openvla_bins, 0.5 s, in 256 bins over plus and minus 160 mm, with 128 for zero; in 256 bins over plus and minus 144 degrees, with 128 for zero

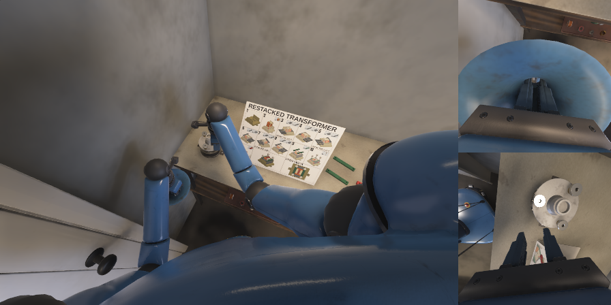R -57 -39 804, -6 44 90, -4 -90 43, 34. L -235 169 760, 0 50 86, 92 34 -20, 14. Base. Head -17 57. Camera 798, 0 -54 -84

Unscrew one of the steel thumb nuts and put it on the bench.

88 102 142 122 140 144 86 118 149 126 126 128 128 49 128 128 128 128 128
